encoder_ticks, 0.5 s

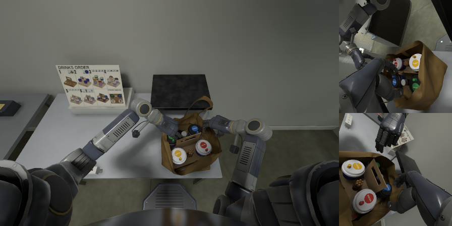R joints 87 -1 -61 107 40 -91 -75, 403 -217 267, 15 2 -99, 59 80 11, 50, tips 15 14 124, 23 79 125, 7 80 125, -10 40 66, -21 39 59. L joints 36 34 -76 92 66 -77 -88, 395 -8 267, 29 -16 -94, 55 83 4, 50, tips 14 -14 124, 24 -79 125, 6 -79 125, -10 -40 66, -22 -39 59. Torso joints 835. Base. Head 0 56. Camera 104 0 884, 56 0 -83, 0 -100 0
3041,2033,1353,3271,2504,1017,1195,50,15,14,124,23,79,125,7,80,125,-10,40,66,-21,39,59,2454,2440,1184,3097,2798,1174,1051,50,14,-14,124,24,-79,125,6,-79,125,-10,-40,66,-22,-39,59,835,0,0,2048,2048,2685

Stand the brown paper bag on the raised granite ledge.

3059,2094,1381,3239,2596,948,950,50,15,14,124,23,79,125,7,80,125,-10,41,66,-21,39,60,2691,2287,1090,3224,2605,1225,1147,50,14,-14,123,23,-79,125,6,-79,125,-10,-41,65,-21,-39,59,835,0,0,2048,2048,2685
